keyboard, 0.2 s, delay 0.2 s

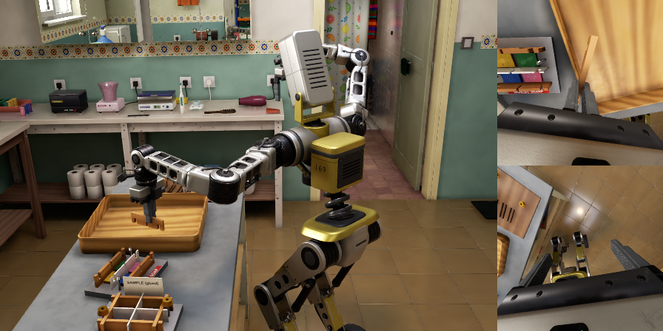R 151 467 2059, 0 100 0, 75 0 66, 110. L -330 707 1434, 1 100 0, 51 -1 86, 8. Base. Camera 831, -1 35 94, 100 3 0

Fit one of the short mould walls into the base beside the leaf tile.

L> a7 f4 s36 q5 x2
